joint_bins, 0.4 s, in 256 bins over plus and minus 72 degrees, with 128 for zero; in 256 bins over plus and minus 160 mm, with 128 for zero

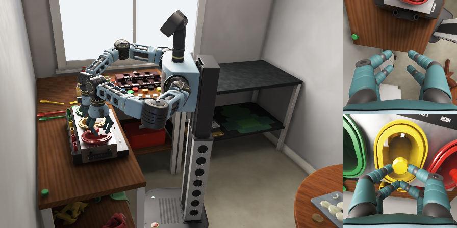R joints 99 16 -114 78 -76 70 120, 525 -54 157, 2 2 -100, -46 89 1, 23, tips 20 -19 129, 19 21 130, -19 4 125, -19 -5 125. L joints 112 69 -103 116 -80 93 -108, 418 281 278, -1 0 -100, -90 -43 1, 31, tips 18 23 131, 19 -24 131, -19 -23 131, -19 23 131. Torso joints 752. Base. Camera 258 1417 1013, -12 -86 -49, -99 10 6

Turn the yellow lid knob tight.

128 127 128 127 128 128 131 20 128 128 128 128 128 128 128 128 128 128 128 128 128 128 128 128 128 128 128 71 128 128 128 128 128 128 128 128 128 128 128 128 128 128 128 128
